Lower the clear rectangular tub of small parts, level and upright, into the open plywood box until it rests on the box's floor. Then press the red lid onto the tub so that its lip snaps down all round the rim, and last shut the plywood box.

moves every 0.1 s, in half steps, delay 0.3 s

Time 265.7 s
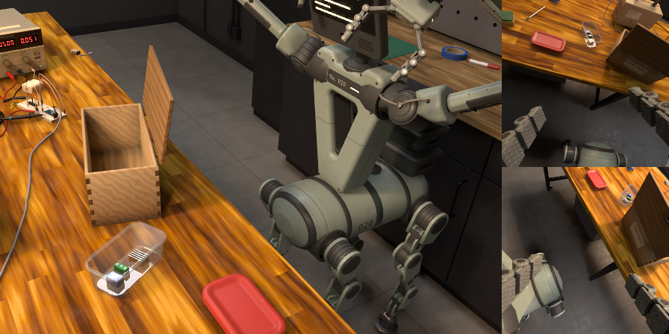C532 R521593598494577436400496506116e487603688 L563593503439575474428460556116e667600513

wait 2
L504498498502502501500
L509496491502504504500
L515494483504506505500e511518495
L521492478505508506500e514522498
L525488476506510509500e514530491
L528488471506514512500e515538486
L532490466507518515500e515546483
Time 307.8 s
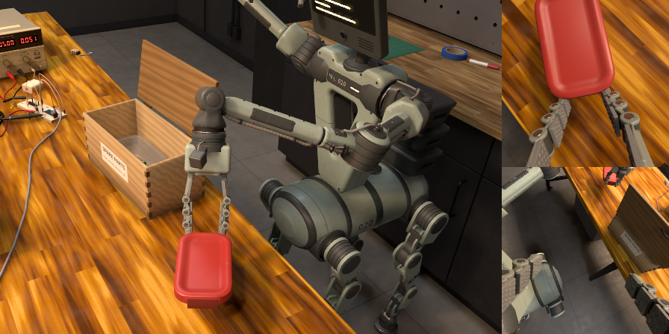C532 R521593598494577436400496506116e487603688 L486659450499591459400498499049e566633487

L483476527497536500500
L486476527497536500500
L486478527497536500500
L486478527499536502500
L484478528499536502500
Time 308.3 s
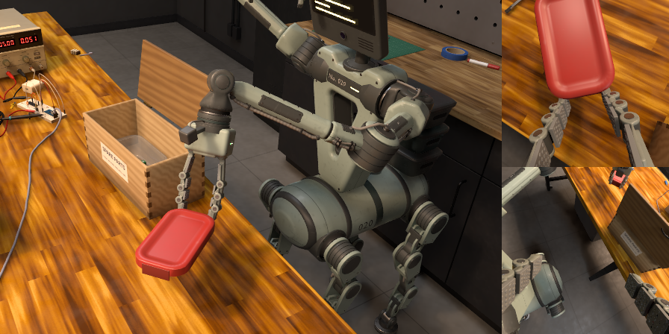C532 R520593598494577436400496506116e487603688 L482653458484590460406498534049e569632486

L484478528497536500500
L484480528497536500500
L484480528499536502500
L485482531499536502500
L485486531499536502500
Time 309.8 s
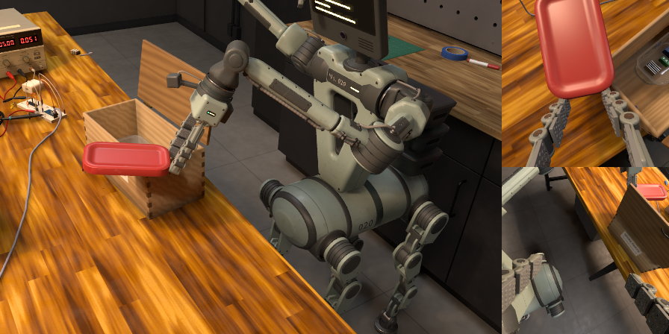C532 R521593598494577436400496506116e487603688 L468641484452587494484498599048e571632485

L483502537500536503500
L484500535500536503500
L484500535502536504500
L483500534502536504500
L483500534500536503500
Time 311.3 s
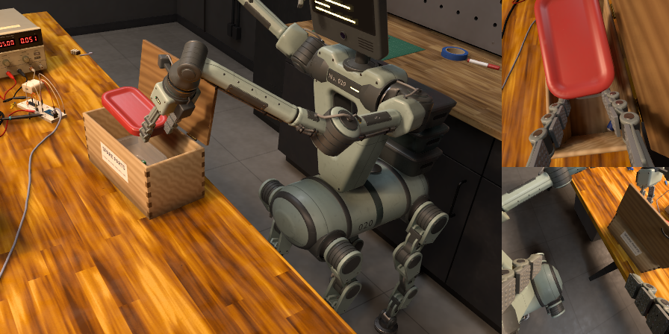C532 R520593598493577436400496506116e487603688 L455641512464584541575500566049e551631500

L500518500
L501540498
L502562497
L502574497
L501572498
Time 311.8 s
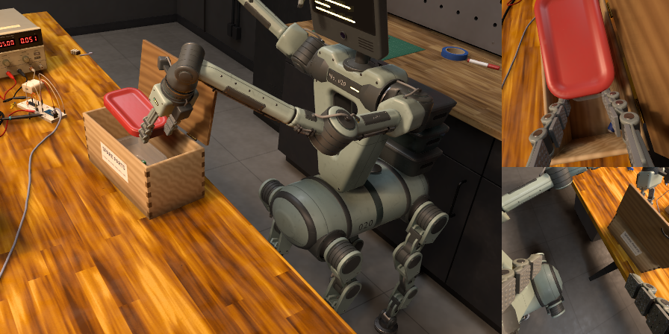C532 R521593598493577436400496506116e487603688 L455644512465584542576500565049e550631500

L501560498500502500500
L501546498
L499532502
L496518505
L494508508
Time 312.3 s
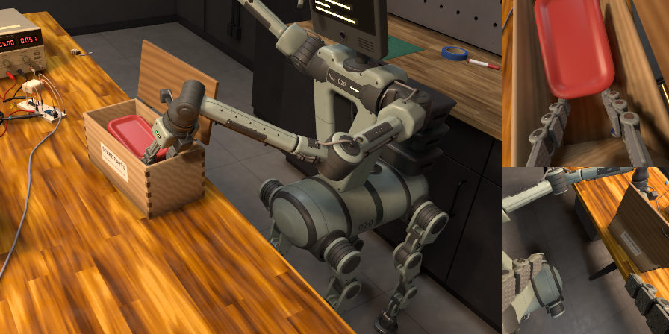C532 R520593598494577436400496506116e487603688 L455662511465584542577500564049e554644495

L493504510
L493502510498500499500
L494500508495500496500
L496498505494500495500
L499496502494500495500
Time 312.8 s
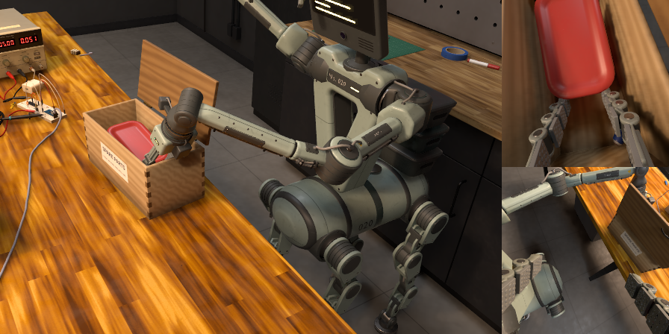C532 R521593598494577436400496506116e487603688 L454666513465584542577500564049e554646495

L499498502493500493500
L498500503493500493500
L496500502494500495500
L498498503494500495500
L499500502494500495500
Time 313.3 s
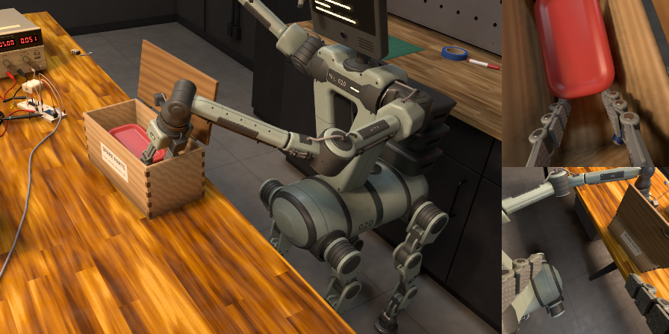C532 R521593598493577436400496506116e487603688 L453666514471588537577499564049e551643498

L499502502494500495500
L499502502495500496500
L499500502497500498500
L499502502497500498500
hold
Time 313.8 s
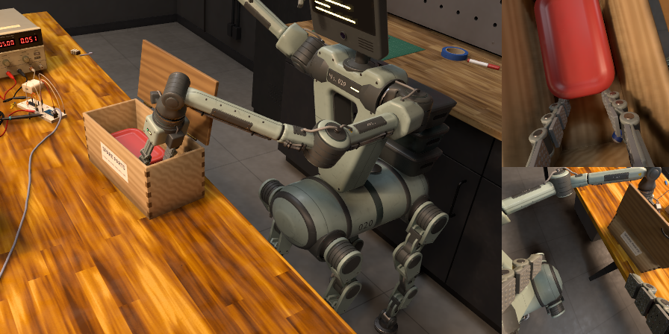C532 R521593598493577436400496506116e487603688 L453666515475592531577500564049e548640501

hold
L497502500500500500513
hold
hold
L500502500
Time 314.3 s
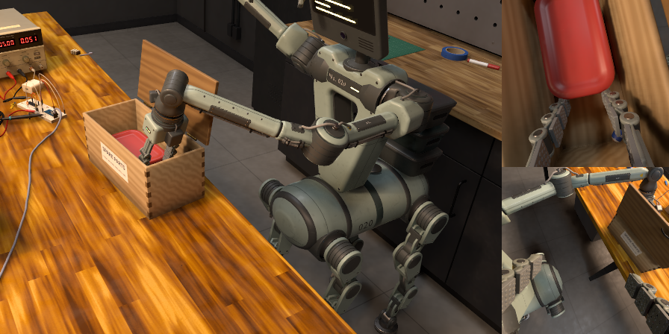C532 R521593598493577436400496506116e487603688 L453666515476593529577500564049e547639502

hold
hold
L500496500
L502482497
L504464498
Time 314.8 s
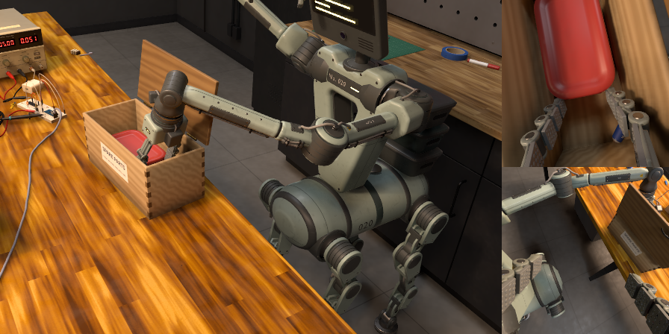C532 R520593598494577436400496506116e487603688 L452666515476593529577500564062e547639502

L494454508506500505500
L481454523515500511500
L470474535520500517500
L464492543524500522500
L462502546528500523500
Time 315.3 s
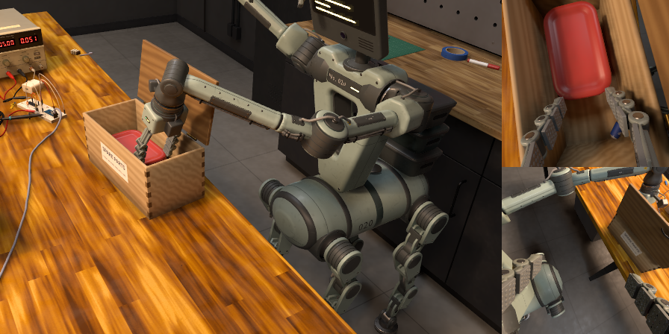C532 R521593598493577436400496506116e487603688 L451658516473591533577499564062e546636503

L462502546528500523500e501552496
L465506541525500520500e500554497
L470512535521500518500
L482520521513500512500
L494532508
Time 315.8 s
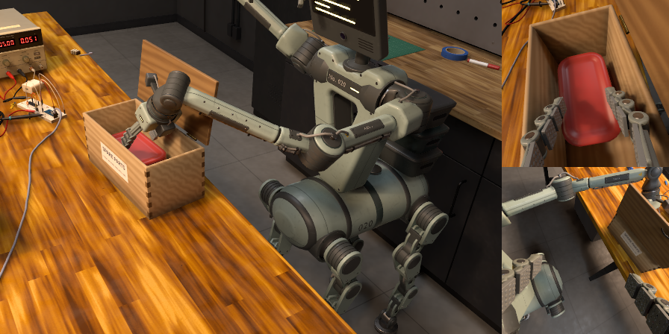C532 R521593598494577436400496506116e488603688 L441657529457574552577500564062e546644503

L499532502
L500532500
L500542500
L498554499500500497500
L497564500
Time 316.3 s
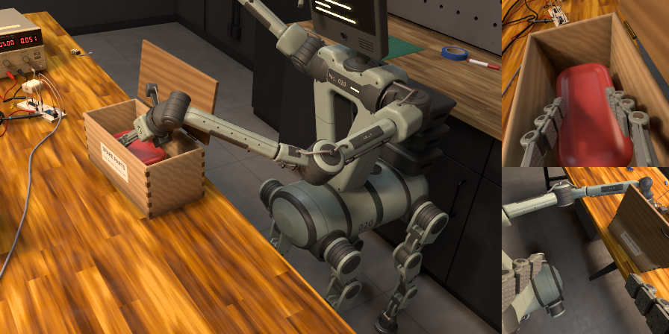C532 R521593598493577436400496506116e487603688 L438661533451565558577501564062e547653502

L497572500
L496574499493500490497
L496574499
hold
hold
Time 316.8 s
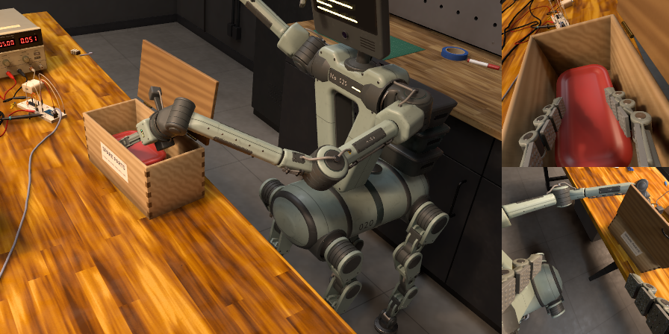C532 R522592598493577436400496506116e487603688 L439662533448561560577502564064e548656501

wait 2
L496556499491500489510
L496536499491500489503
L496510499
L500484497
L512450484
L526422472
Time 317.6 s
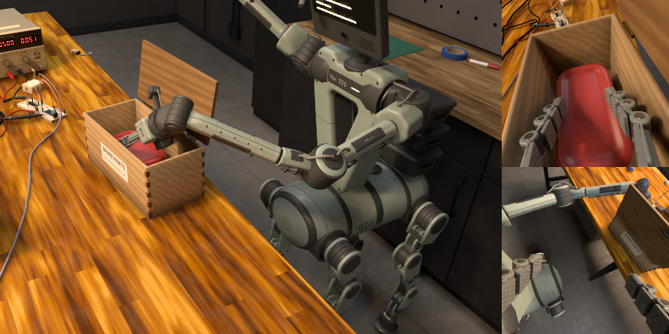C532 R521593598493577436400496506116e487603688 L438662533450563559577501564066e548655501

L536422457
L541428451
L547434445
L554440443500502503500
L559448439499502504500
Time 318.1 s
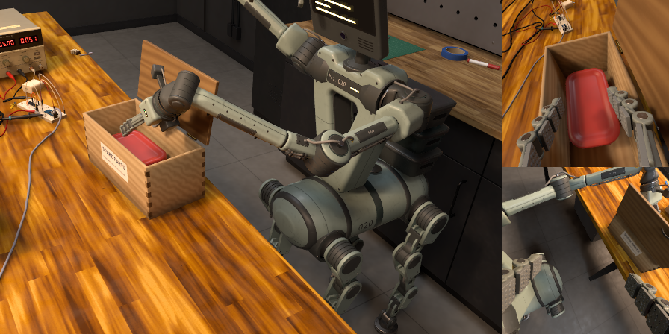C532 R521593598494577436400496506116e488603688 L444646525451566558577500564067e549645500

L560456437496500505500
L561456436496500505500
L563458437499500504500
L565458441499502504500
L569458449498502506500
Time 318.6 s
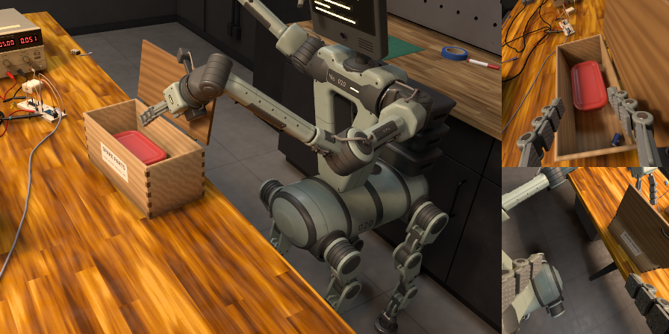C532 R520593598494577436400496506116e487603688 L460630508449565557577504564067e558639492

L579460473497500508500
L584464500496500509500
L578474525496500509500
L569482541497502508500
L551490539498502506500
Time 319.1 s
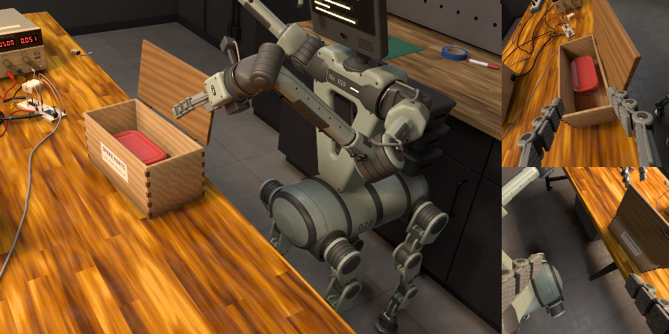C532 R520593598494577436400496505116e487603688 L478620496446563556576510564067e572637483

L532494528499502504500
L514498515
hold
hold
hold
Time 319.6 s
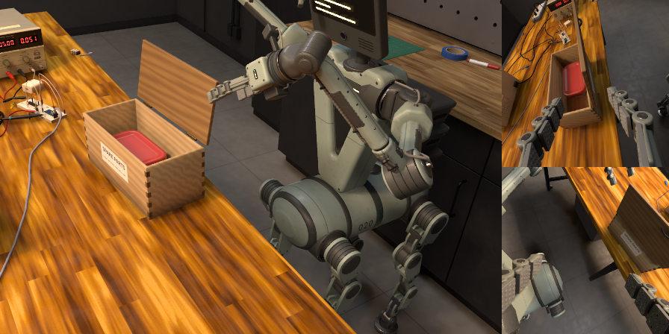C532 R521593598494577436400496506116e487603688 L495614504441560554575518563067e587642477

L488506516500500500468
L475510531
L466514540501500498500
L461514536504500495500
L463506513511498485500
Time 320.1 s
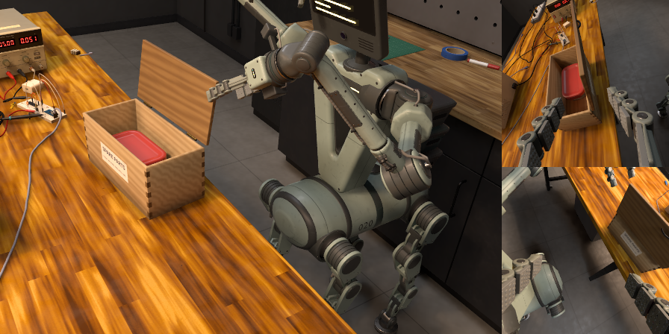C532 R521593598493577436400496506116e487603688 L493615507441560554576518563067e586642477

L466498485516496475500
L466498475517490473500
L464504474517484473500
L463508473516478475500
L462510475515474476500
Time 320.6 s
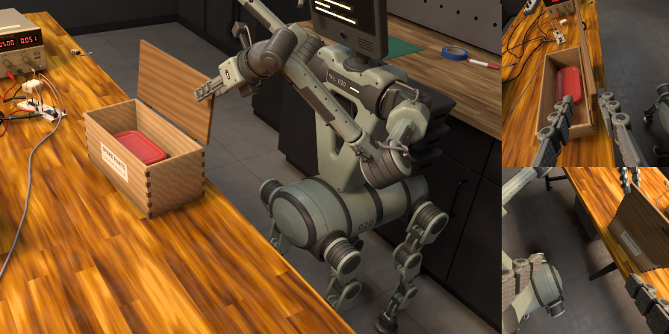C532 R521593598493577436400496506116e487603688 L483617510449563559576501565035e576639481

L463516476514474478500
L463520476514476478500
L466522475515474476500
L468524476514474478500
L472526480514474481500
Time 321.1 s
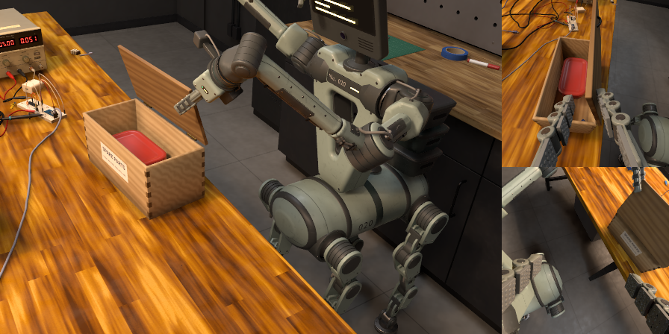C532 R521593598493577436400496506116e487603688 L473620503452566558557473577035e567633487

L477524484516472482500
L482522487518470486500
L487520491517468490500
L490518490516470492500
L490516493515472493500
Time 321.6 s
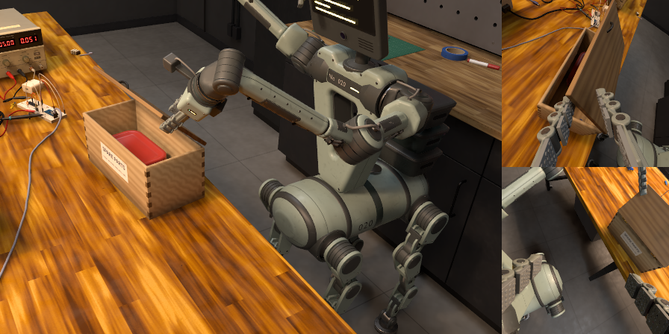C532 R520593598493577436400496506116e487603688 L465627497451567556529451582035e562631491

L491514496513476492500
L494514495511480491500
L492512497510482493500
L494512498509482491500
L495514496510482490500
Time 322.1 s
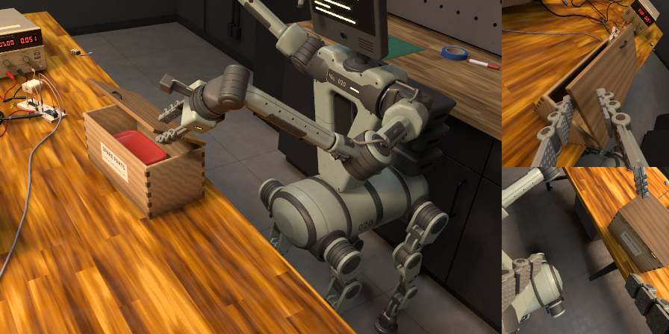C532 R520593598494577436400496506116e487603688 L462632495442563551502438579035e566637486

L494514495511484488500
L494516495509484487500
L492516497509486487500
L494516498511488485500
L494518498510490483500
